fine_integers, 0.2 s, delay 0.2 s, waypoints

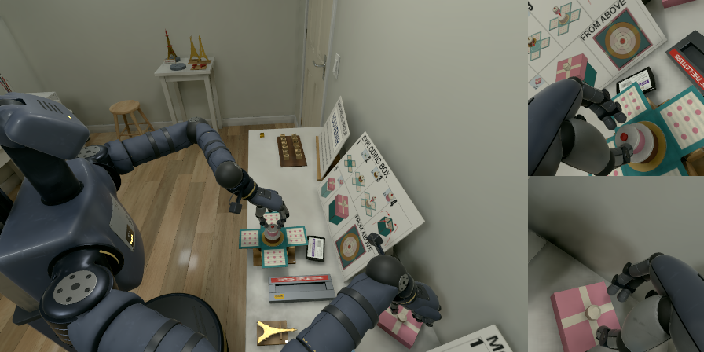R 698 -432 85, 0 0 -100, 92 -39 0, 38, tips 15 20 125, 24 73 126, 6 73 125, -10 40 66, -21 39 60. L 508 -75 121, 3 -2 -100, -93 38 -4, 24, tips 15 -28 124, 24 -67 126, 6 -67 125, -10 -40 66, -21 -39 59. Base. Camera 288 -563 756, 29 71 -64, 91 -41 -4
69779,-43246,8516,26142,17377,2,3805,1532,2019,12460,2358,7327,12568,600,7321,12536,-1008,4005,6624,-2147,3906,5959,50792,-7510,12062,-17431,25918,-542,2415,1550,-2810,12425,2363,-6726,12555,635,-6725,12536,-981,-4010,6555,-2103,-3945,5923,0,0,0

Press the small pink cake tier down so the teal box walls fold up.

69888,-43222,8697,26140,17379,10,3791,1545,1997,12462,2357,7341,12570,597,7265,12479,-1014,4014,6580,-2065,3902,5857,50893,-7525,12137,-17433,25934,-539,1589,1550,-3410,12325,2363,-6226,12455,635,-6225,12436,-981,-4010,6455,-2071,-3945,5921,-6,1,-14
